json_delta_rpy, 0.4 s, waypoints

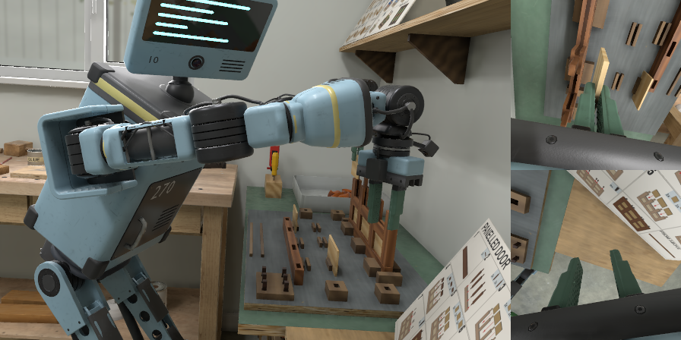R 646 -177 271, 0 0 -100, 82 -57 0, 35. L 504 449 289, 0 -1 -100, -94 -35 0, 5. Base. Camera 700 -1040 504, -33 93 -18, 94 35 6

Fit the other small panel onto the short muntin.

{"right": {"position": {"x": 0.1, "y": 0.1, "z": -0.4}, "rotation": {"roll": -0.1, "pitch": 0.1, "yaw": 0.0}, "grip": 0.33}, "left": {"position": {"x": 14.5, "y": 59.0, "z": 25.2}, "rotation": {"roll": 0.3, "pitch": 0.2, "yaw": -1.1}, "grip": 0.00}}
